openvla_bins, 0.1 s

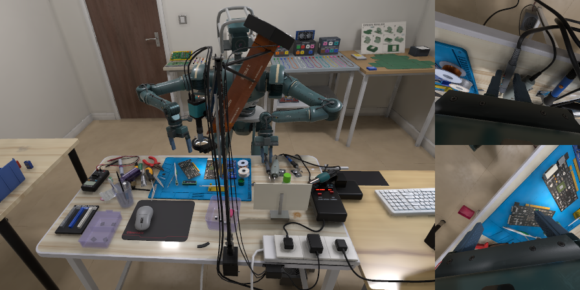R -183 19 1281, 17 91 37, 78 10 -61, 110. L 243 76 1243, 3 100 5, 100 -2 -8, 26. Base. Camera 771, -6 -84 -54

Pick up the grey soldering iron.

128 128 128 128 128 128 255 128 128 128 128 128 128 3 128 128 128
